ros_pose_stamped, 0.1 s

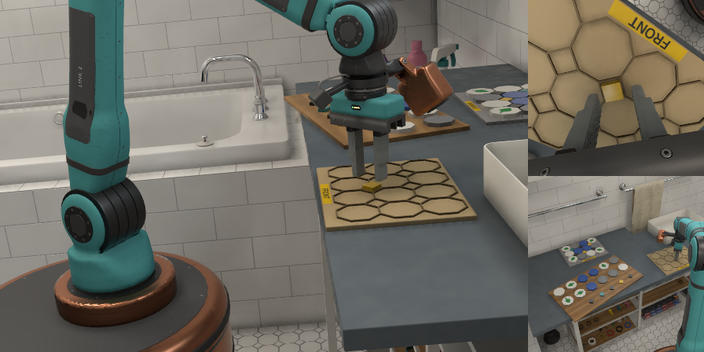R 459 -485 40, 0 0 -100, -46 89 0, 34. Camera 16 -1504 415, 24 92 -32, 95 -29 -9
pose: {position: {x: 0.4587, y: -0.4849, z: 0.0399}, orientation: {x: -0.235, y: 0.972, z: 0.001, w: 0.001}}
gripper: {position: 0.0344}

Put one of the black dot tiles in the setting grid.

pose: {position: {x: 0.4711, y: -0.4388, z: 0.0588}, orientation: {x: -0.244, y: 0.970, z: 0.002, w: 0.001}}
